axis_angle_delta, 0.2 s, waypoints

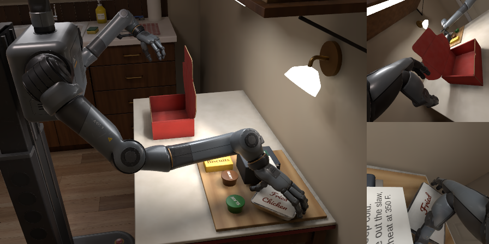R 702 -356 31, 3 -2 -100, 70 -72 4, 96, tips 16 -37 106, 32 129 107, 6 130 108, -20 130 105. L 411 492 235, 31 -14 -94, -62 72 -31, 62, tips 17 -8 124, 27 -86 125, 6 -86 125, -13 -40 67. Base. Camera 312 -1103 770, 12 86 -49, 99 -16 -3

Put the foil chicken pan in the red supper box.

right position: 0.0 0.0 2.1; rotation: -0.83 0.38 0.40 0.5; thumb: 0.2 0.0 0.0; index: 0.0 -0.1 0.1; middle: 0.0 0.0 0.1; ring: 0.0 -0.2 0.1
left position: 0.0 0.0 -0.1; gripper: 6.2; thumb: 0.0 0.0 0.0; index: 0.0 0.0 0.0; middle: 0.0 0.0 0.0; ring: 0.0 0.0 0.0
base: 0.0 0.0 0.0
